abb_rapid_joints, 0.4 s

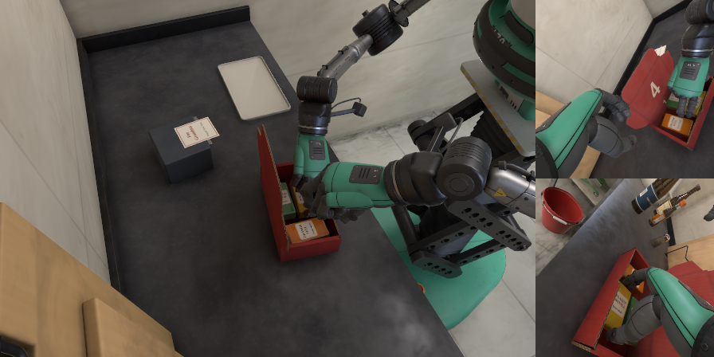R joints 44 15 -53 91 53 -65 -48, 476 80 39, 26 1 -96, -5 100 0, 83, tips 15 -2 124, 23 97 126, 6 96 125, -10 43 56, -22 42 51. L joints 37 80 -30 126 71 -49 13, 481 241 213, 17 -5 -98, -84 51 -17, 32, tips 15 -23 125, 24 -70 125, 7 -71 125, -10 -40 66, -21 -39 59. Torso joints 248. Base. Camera 632 571 743, -9 -61 -79, -99 15 0
T_ROB_R: MoveAbsJ [43.8,14.8,-53.1,90.6,52.7,-65.2,-47.6], vmax, fine, tool0;
T_ROB_R: g_MoveTo 83.3;
T_ROB_R: Set_thumb [15.1,-1.6,124.2];
T_ROB_R: Set_index [23.2,96.9,125.5];
T_ROB_R: Set_middle [6.2,96.4,125.4];
T_ROB_R: Set_ring [-10.0,43.4,55.7];
T_ROB_R: Set_little [-21.8,41.8,50.7];
T_ROB_L: MoveAbsJ [36.8,80.5,-30.5,126.0,70.9,-48.9,13.1], vmax, fine, tool0;
T_ROB_L: g_MoveTo 32.2;
T_ROB_L: Set_thumb [15.0,-23.3,124.5];
T_ROB_L: Set_index [23.8,-70.3,125.3];
T_ROB_L: Set_middle [6.6,-70.7,125.1];
T_ROB_L: Set_ring [-9.8,-40.4,65.8];
T_ROB_L: Set_little [-21.1,-39.2,59.2];
Set_torso [248.0];
Set_base [0.0,0.0,0.0];

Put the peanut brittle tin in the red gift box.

T_ROB_R: MoveAbsJ [46.3,18.4,-48.5,94.6,59.4,-73.3,-45.1], vmax, fine, tool0;
T_ROB_R: g_MoveTo 94.8;
T_ROB_R: Set_thumb [15.1,-7.6,124.2];
T_ROB_R: Set_index [23.2,102.4,125.5];
T_ROB_R: Set_middle [6.2,102.4,125.4];
T_ROB_R: Set_ring [-10.0,41.1,61.9];
T_ROB_R: Set_little [-20.9,39.6,55.8];
T_ROB_L: MoveAbsJ [48.4,51.3,-40.5,128.0,24.4,-77.9,52.4], vmax, fine, tool0;
T_ROB_L: g_MoveTo 24.4;
T_ROB_L: Set_thumb [15.0,-26.2,124.5];
T_ROB_L: Set_index [23.8,-68.6,125.3];
T_ROB_L: Set_middle [6.6,-69.5,125.1];
T_ROB_L: Set_ring [-9.8,-40.7,65.8];
T_ROB_L: Set_little [-21.1,-39.2,60.2];
Set_torso [249.2];
Set_base [0.0,0.1,0.0];
